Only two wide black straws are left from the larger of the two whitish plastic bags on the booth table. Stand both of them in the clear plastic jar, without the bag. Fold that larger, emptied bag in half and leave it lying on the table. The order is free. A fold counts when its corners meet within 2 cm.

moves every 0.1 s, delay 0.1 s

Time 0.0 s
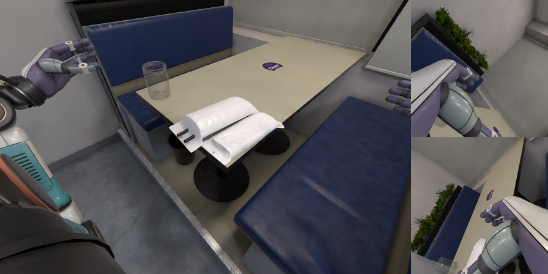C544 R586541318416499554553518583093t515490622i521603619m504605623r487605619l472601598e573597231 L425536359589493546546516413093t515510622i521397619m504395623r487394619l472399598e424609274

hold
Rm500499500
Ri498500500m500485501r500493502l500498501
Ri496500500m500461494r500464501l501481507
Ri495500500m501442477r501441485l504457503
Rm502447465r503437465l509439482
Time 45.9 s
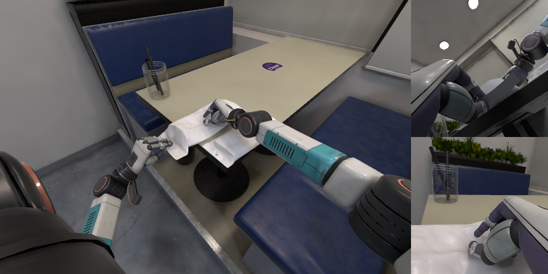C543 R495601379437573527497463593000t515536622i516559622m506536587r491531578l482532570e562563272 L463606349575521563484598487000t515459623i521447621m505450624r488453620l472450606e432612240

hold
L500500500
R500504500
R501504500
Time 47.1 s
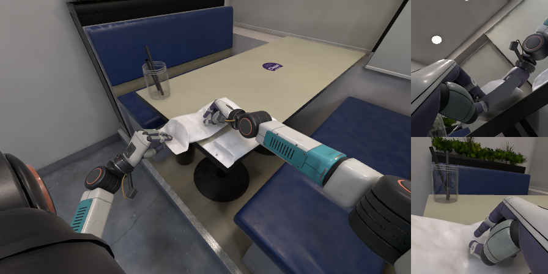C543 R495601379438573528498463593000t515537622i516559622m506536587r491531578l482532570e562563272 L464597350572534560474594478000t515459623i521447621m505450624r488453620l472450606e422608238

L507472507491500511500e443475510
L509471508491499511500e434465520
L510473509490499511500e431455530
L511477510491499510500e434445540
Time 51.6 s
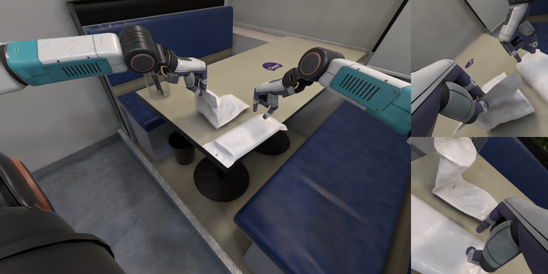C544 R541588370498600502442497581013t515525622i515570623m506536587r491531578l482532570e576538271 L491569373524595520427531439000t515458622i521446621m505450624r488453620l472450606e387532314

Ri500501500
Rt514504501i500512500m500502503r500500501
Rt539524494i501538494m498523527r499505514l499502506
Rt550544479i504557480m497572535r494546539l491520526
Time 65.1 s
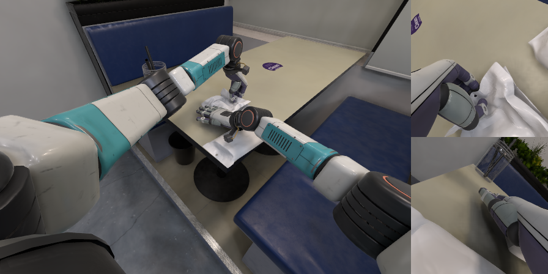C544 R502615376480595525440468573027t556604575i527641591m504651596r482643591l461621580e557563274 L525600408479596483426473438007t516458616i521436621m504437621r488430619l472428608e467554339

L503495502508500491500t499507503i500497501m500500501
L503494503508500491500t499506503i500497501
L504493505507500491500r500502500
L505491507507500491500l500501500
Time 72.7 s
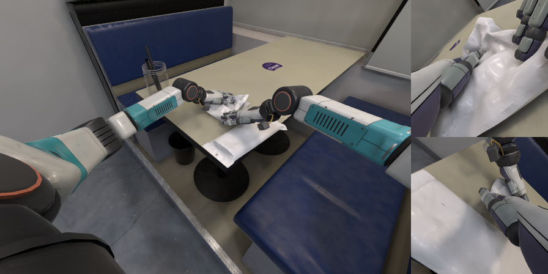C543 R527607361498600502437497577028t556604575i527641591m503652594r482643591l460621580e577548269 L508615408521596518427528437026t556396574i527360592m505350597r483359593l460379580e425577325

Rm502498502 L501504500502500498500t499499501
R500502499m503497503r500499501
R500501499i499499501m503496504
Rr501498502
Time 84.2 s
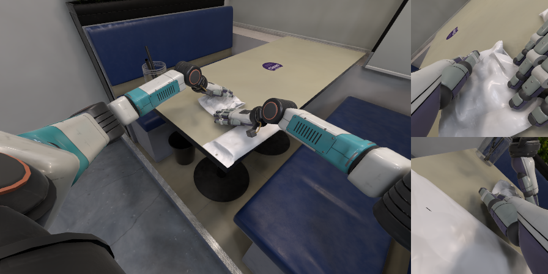C544 R520613371489598514438482576026t556604575i527640592m504650597r482642592l460621580e568557272 L506609409511599507428513432026t555396574i527360592m504350597r483359593l460379580e427570330

L500508503504502497500
L500508503504502498500
R500501500m501497503 L500508502504502498500
Rm501497503 L500508502504502497500
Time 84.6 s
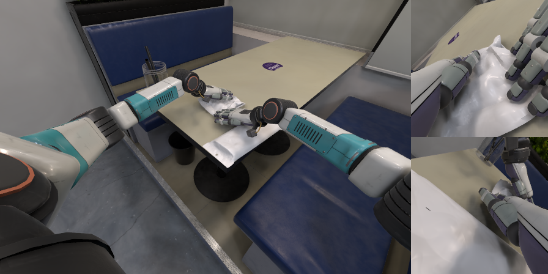C544 R520613371489598514438482576026t556604575i527640592m504650597r482641593l460621580e568557272 L506612410515598512427519435026t555396574i527360592m504350597r482358592l460379580e427571329

Rm501497502 L500508502504501497500
L501508502504501496500r500501500
L501507501504500496500t500500501
L501506500503500496500
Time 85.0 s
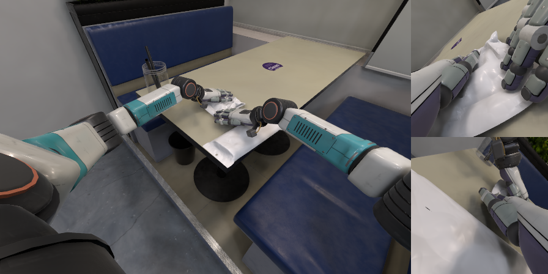C543 R520613371489598514438482576026t556604575i527640592m505649597r482641593l460621580e568557272 L506615411521596518427528438026t555396574i527360592m504350597r482359592l460379580e426574327

Rm501497504 L501504500
L500503500r501501502
Ri500500499 L500502500500500500500t500501501r501500501
Rm501498503 Li501501501r501501502
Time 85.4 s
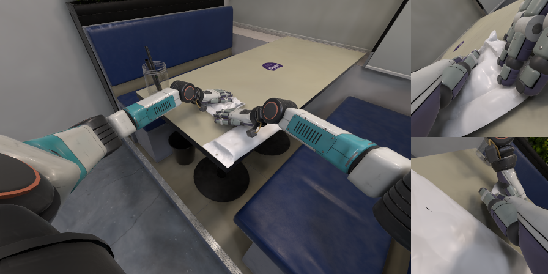C543 R520613371489598514438482576026t556604575i527640592m505649597r482641593l460621580e568557272 L507616412524595520428531438026t555396574i526360592m504350597r482359592l460379580e425575326

Lr500500501
Rm500498503 L500500499
Ri500500501 L500496499499500501500
R500498500 L499491499498500502500
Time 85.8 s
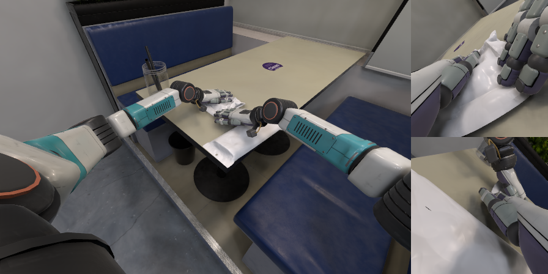C544 R520613371489598514438482576026t556604575i527640592m505650597r483641593l460621580e568557272 L507615412524595520428531438026t555396575i527360592m504350597r482359593l460379580e425575326

R500494499 L499484500498500503500r500499499
R501488499 L497478501498500503500i499500500r500500499
R502481499499500499500m499500500 L494474503497502504500t500499500
R505475499498502499500m500502498 L489471507496503505500
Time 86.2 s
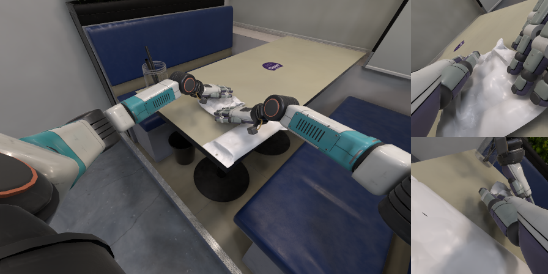C544 R520610371489599513438483576025t556604575i527640593m505648600r482641593l460621580e569555272 L505609412520597517426526438026t555397575i527360592m504350597r482358593l460379580e424572327

R509472499498506499500e512477500 L485468511495504506500
R513472499498510499500e515473498 L482467513495505507500t501500500
R517471499498513499500m500501498 L481466514495505508500t500500499
R519471499497515499500 L481466513494505508500
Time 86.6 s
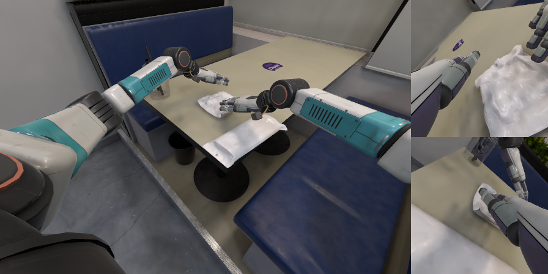C544 R525598370492599511446486583026t556604575i527640593m505650597r482641593l460621580e574546271 L498595417511599509420514441026t556396575i526360592m504350597r482359592l460379580e427564333

R520470499497516499500 L482466513495505507500t500500499
R520471499497517499500 L485471511496505506500t499499500
R519472500497516499500 L489480507497504504500t498499501
R516477500498513499500 L494488504498502503500
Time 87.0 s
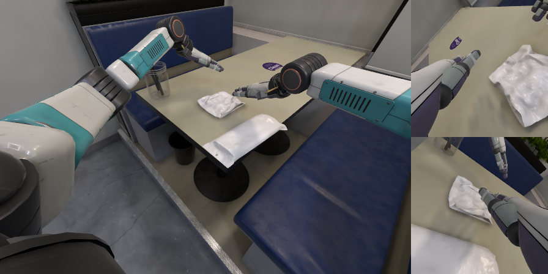C544 R534586370496600509468491594026t556604575i527640593m505650596r482641593l460621580e579535270 L491582422502600501415502447026t557396574i526360592m504350597r482359592l460379580e434553339

R511483499499510499500 L497495502t501500500
R506489498499506499500e500488501 Lt501500500
L500499499
L501500500
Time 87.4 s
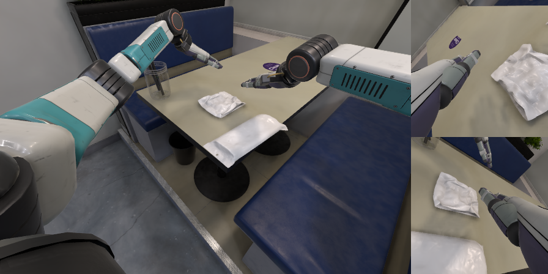C544 R539579370499600507481493598026t556604575i527640593m505650596r482641593l460621580e581528269 L490580422500600500415500448026t557396574i526360592m504350597r482359592l460379580e436550340

R501500500 L501500500
Lt499500500
R499498497 L499498497500499500500
R497498491 L497497492500497500500
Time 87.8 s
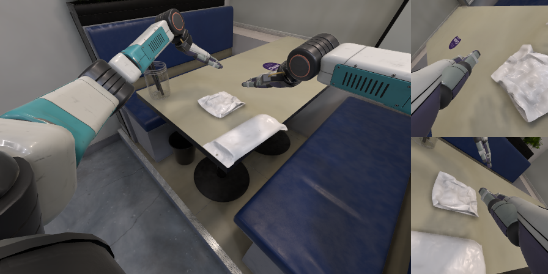C544 R539579369498600507480493598026t556604575i527640593m505650596r482641593l460621580e581528269 L490580422500600500415500448026t556396574i526360592m504350597r482359592l460379580e436550340

R494495483500502500500 L493494483500495500500
R491492474500503500500 L491490474500493500500
R490490467500503500500 L490487467500491499500e458502485
R489490463500504500500 L490486464500490499500e457496484
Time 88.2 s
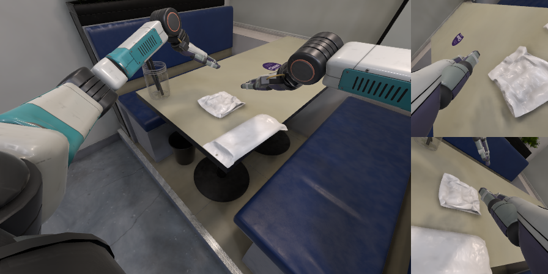C544 R536577361499600507483493598026t556604575i527640593m505650596r482641593l460621580e585525265 L487577414500600500420500441026t555396574i526360592m504350597r482359592l460379580e426552337

R489490463499504500500e514487486 L490487463500490500500
R490491466499503500500e511488488 L491488465499490500500
R492492472499503500500e508489490 L492490471499492500500
R494494480 L494492480499495500500
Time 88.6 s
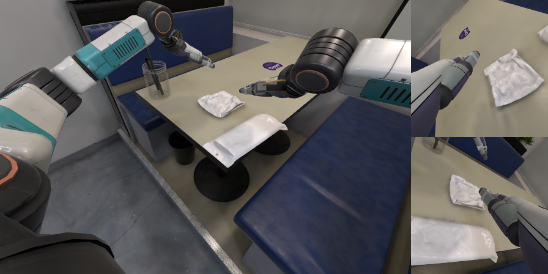C544 R531573346499600507489493599026t556604575i527640593m505650596r482641593l460621580e591520259 L483572399500600501430500429026t555396574i526360592m504350597r482359592l460379580e409549330

R496497488500501500500 L497495489499497500500
L499499496
hold
hold
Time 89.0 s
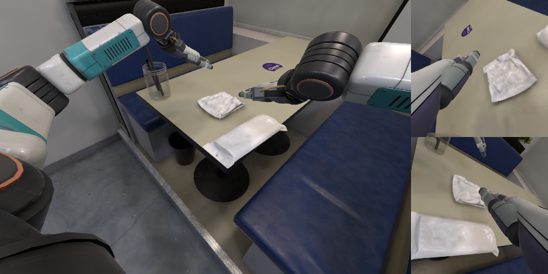C544 R530573342499600507491493599026t556604575i527640593m505650596r482641593l460621580e593519257 L481571395500600500432500426026t555396574i526360592m504350597r482359592l460379580e404547328

hold
R500499500
hold
hold
hold
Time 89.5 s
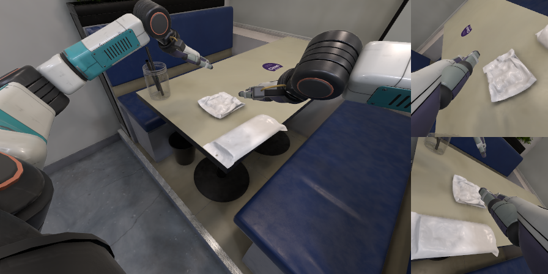C544 R530573342499600507491493599026t556604575i527640593m505650596r482641593l460621580e593519257 L482571395500600500432500426026t555396574i526360592m504350597r482359592l460379580e404547328

hold
hold
hold
L500500500
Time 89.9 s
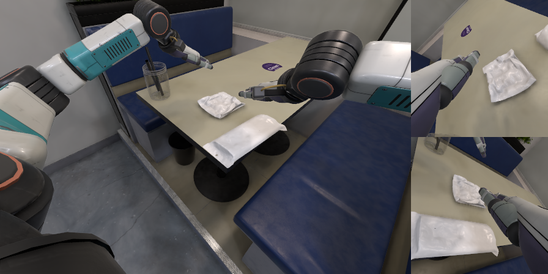C544 R530572342499600507491493599026t556604575i527640593m505650596r482641593l460621580e593519257 L482571395500600500432500426026t555396574i526360592m504350597r482359592l460379580e404547328

L499500500
hold
hold
hold
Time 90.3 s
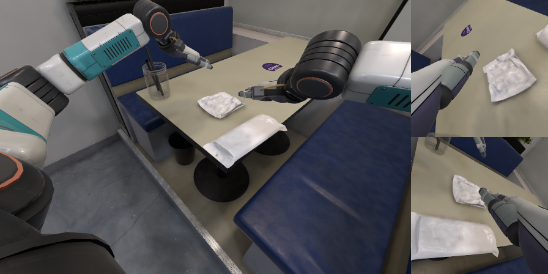C544 R530572342499600507490493599026t556604575i527640593m505650596r482641593l460621580e593519257 L481571395500600500432500426026t555396574i526360592m504350597r482359592l460379580e404547328

hold
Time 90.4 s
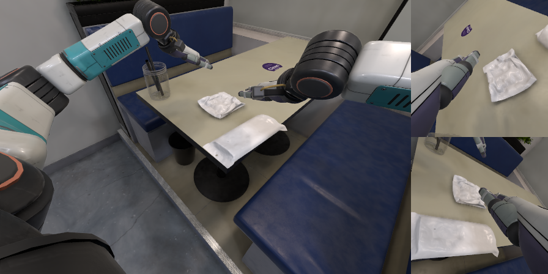C544 R530573342499600507490493599026t556604575i527640593m505650596r482641593l460621580e593519257 L481571395500600500432500426026t555396574i526360592m504350597r482359592l460379580e404547328

L501499499
hold
hold
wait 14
L500500500
done
